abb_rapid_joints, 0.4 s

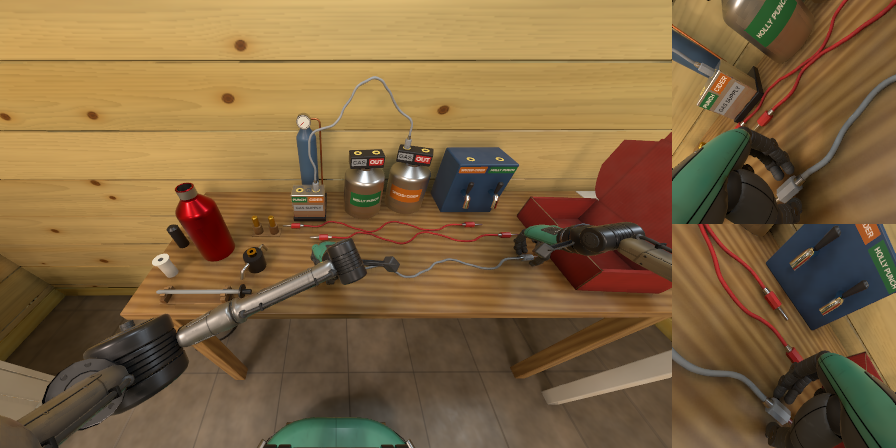R joints 32 72 -39 78 65 -38 -5, 528 -546 17, 2 -24 -97, 99 11 -1, 27, tips 15 25 124, 24 67 125, 6 68 125, -10 40 66, -21 39 60. L joints 44 16 -66 100 2 -98 62, 469 20 16, -1 23 -97, -100 -9 -1, 27, tips 15 -26 124, 23 -67 125, 6 -68 125, -10 -40 66, -22 -40 59. Torso joints 267. Base. Head 0 38. Camera 130 0 524, 72 0 -69, 0 -100 0
T_ROB_R: MoveAbsJ [31.7,72.3,-39.1,78.2,64.8,-37.6,-4.7], vmax, fine, tool0;
T_ROB_R: g_MoveTo 27.0;
T_ROB_R: Set_thumb [15.4,25.4,124.3];
T_ROB_R: Set_index [23.7,66.6,124.9];
T_ROB_R: Set_middle [6.0,68.3,124.9];
T_ROB_R: Set_ring [-9.9,40.2,65.7];
T_ROB_R: Set_little [-20.9,38.9,59.7];
T_ROB_L: MoveAbsJ [43.9,16.1,-65.5,100.5,1.8,-98.5,61.9], vmax, fine, tool0;
T_ROB_L: g_MoveTo 26.5;
T_ROB_L: Set_thumb [15.3,-25.6,123.6];
T_ROB_L: Set_index [23.4,-66.8,125.0];
T_ROB_L: Set_middle [6.3,-67.5,124.6];
T_ROB_L: Set_ring [-9.8,-40.2,65.9];
T_ROB_L: Set_little [-21.6,-39.5,59.1];
Set_torso [266.5];
Set_base [0.0,0.0,0.0];
Set_head [0.0,38.0];

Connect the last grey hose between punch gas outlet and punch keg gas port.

T_ROB_R: MoveAbsJ [31.6,72.2,-39.2,78.1,64.8,-37.5,-4.8], vmax, fine, tool0;
T_ROB_R: g_MoveTo 23.8;
T_ROB_R: Set_thumb [15.4,28.4,124.3];
T_ROB_R: Set_index [23.5,65.0,125.1];
T_ROB_R: Set_middle [6.0,65.6,124.9];
T_ROB_R: Set_ring [-10.0,39.8,66.3];
T_ROB_R: Set_little [-20.6,38.9,59.8];
T_ROB_L: MoveAbsJ [43.9,16.0,-65.6,100.2,1.8,-98.5,61.9], vmax, fine, tool0;
T_ROB_L: g_MoveTo 15.6;
T_ROB_L: Set_thumb [15.3,-27.8,124.7];
T_ROB_L: Set_index [23.5,-64.6,126.0];
T_ROB_L: Set_middle [6.4,-65.2,125.7];
T_ROB_L: Set_ring [-9.8,-40.1,66.4];
T_ROB_L: Set_little [-21.4,-39.5,59.7];
Set_base [0.0,0.1,0.0];
Set_head [0.1,38.0];
